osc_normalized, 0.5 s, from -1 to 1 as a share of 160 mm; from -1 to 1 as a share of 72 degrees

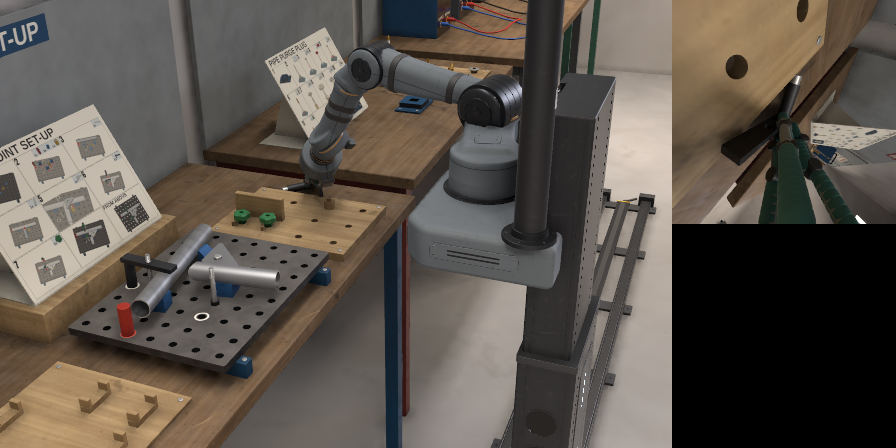R 639 -430 15, 47 -58 -67, 88 34 33, 13. Base. Camera -300 1414 917, 38 -81 -45, -91 -41 -4

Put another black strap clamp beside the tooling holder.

[0.000, 0.004, 0.156, 0.000, 0.000, 0.000, 0.99, 0.000, 0.000, 0.000]
